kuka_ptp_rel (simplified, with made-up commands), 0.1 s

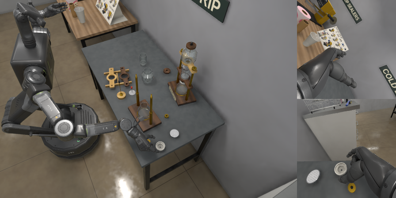R joints 63 62 -60 68 24 -51 129, 651 -607 62, 71 3 -71, 4 -100 -1, 51, tips 15 2 124, 15 92 125, 6 43 74, -10 40 66, -21 39 59. L joints -7 22 110 143 91 -79 87, 199 490 369, 95 -30 12, -31 -95 7, 96, tips 15 12 123, 21 -106 124, 4 -106 125, -13 -107 122, -28 -104 102. Torso joints 180. Base. Camera 496 -1075 1138, 14 59 -79, 97 -23 0

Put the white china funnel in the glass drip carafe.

R: PTP_REL {A1 -0.08, A2 -0.69, A3 -0.03, A4 -0.99, A5 -0.34, A6 0.48, A7 0.05}
